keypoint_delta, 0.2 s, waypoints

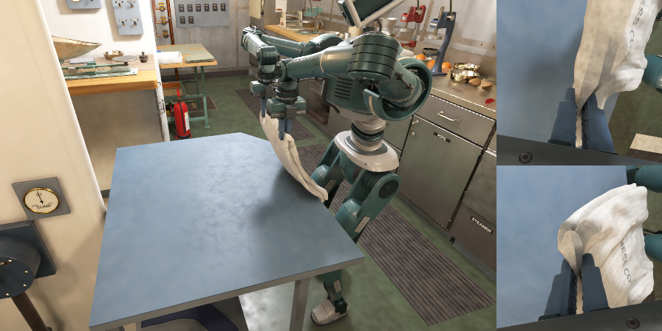R 65 429 1073, 0 100 0, 96 0 27, 7. L 115 429 886, -1 100 0, 96 1 27, 7. Base. Camera 1490, 0 52 85, 100 0 0

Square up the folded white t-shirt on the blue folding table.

R501500501503499501495499498 L500499501497501498505501500 B536500498
